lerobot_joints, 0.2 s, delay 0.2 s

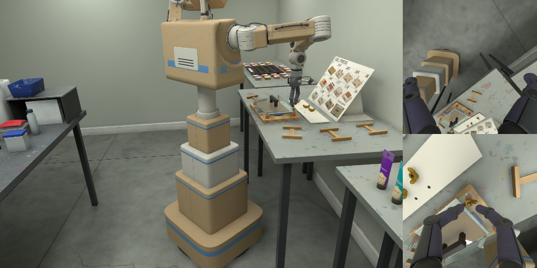R joints 101 51 -119 118 -68 -4 -40, 323 -334 914, 0 0 -100, -97 -24 0, 22, tips 0 -19 146, 0 19 147. L joints 142 44 -140 90 -81 35 -46, 391 429 1130, 0 0 -100, 98 18 0, 126, tips 0 101 127, 0 -103 129. Torso joints 560. Base. Camera -983 -1182 1412, 57 72 -40, 77 -64 -6
{"right_j1.pos": 100.9, "right_j2.pos": 51.0, "right_j3.pos": -119.2, "right_j4.pos": 117.7, "right_j5.pos": -68.4, "right_j6.pos": -3.8, "right_j7.pos": -39.6, "right_grip.pos": 17, "right_thumb_x.pos": 0.0, "right_thumb_y.pos": -19.4, "right_thumb_z.pos": 145.8, "right_index_x.pos": 0.0, "right_index_y.pos": 18.9, "right_index_z.pos": 146.7, "left_j1.pos": 142.1, "left_j2.pos": 43.5, "left_j3.pos": -140.2, "left_j4.pos": 90.1, "left_j5.pos": -80.6, "left_j6.pos": 34.6, "left_j7.pos": -46.1, "left_grip.pos": 100, "left_thumb_x.pos": 0.0, "left_thumb_y.pos": 101.1, "left_thumb_z.pos": 126.5, "left_index_x.pos": 0.0, "left_index_y.pos": -102.7, "left_index_z.pos": 128.7, "t1.pos": 560.0, "forward.pos": 0.0, "left.pos": 0.0, "turn_left.pos": 0.0}

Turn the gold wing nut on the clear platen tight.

{"right_j1.pos": 103.2, "right_j2.pos": 50.5, "right_j3.pos": -122.2, "right_j4.pos": 118.3, "right_j5.pos": -66.3, "right_j6.pos": -3.5, "right_j7.pos": -91.5, "right_grip.pos": 17, "right_thumb_x.pos": 0.0, "right_thumb_y.pos": -18.8, "right_thumb_z.pos": 146.1, "right_index_x.pos": 0.0, "right_index_y.pos": 19.0, "right_index_z.pos": 146.7, "left_j1.pos": 142.2, "left_j2.pos": 43.5, "left_j3.pos": -140.2, "left_j4.pos": 90.0, "left_j5.pos": -80.7, "left_j6.pos": 34.7, "left_j7.pos": -46.2, "left_grip.pos": 100, "left_thumb_x.pos": 0.0, "left_thumb_y.pos": 101.7, "left_thumb_z.pos": 125.9, "left_index_x.pos": 0.0, "left_index_y.pos": -102.6, "left_index_z.pos": 128.8, "t1.pos": 559.4, "forward.pos": 0.0, "left.pos": 0.0, "turn_left.pos": 0.0}
